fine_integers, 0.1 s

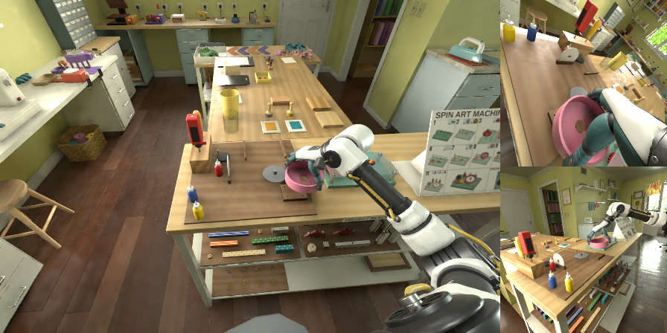R 467 -391 105, 1 1 -100, 95 31 2, 96, tips 17 -22 117, 21 111 121, 4 111 124, -12 109 121, -28 103 103. Base. Head -23 42. Camera 74 -38 617, 67 -28 -68, -39 -92 0
46652,-39064,10511,18366,25387,217,9600,1692,-2182,11744,2100,11071,12082,385,11076,12381,-1226,10880,12061,-2823,10344,10279,0,0,0,-3990,7396

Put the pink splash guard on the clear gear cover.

46718,-40171,10556,18593,25232,220,9600,1347,-1858,11876,2035,10094,12425,473,10099,12534,-1123,10240,12240,-2824,10353,10282,12,5,-4,-3987,7393
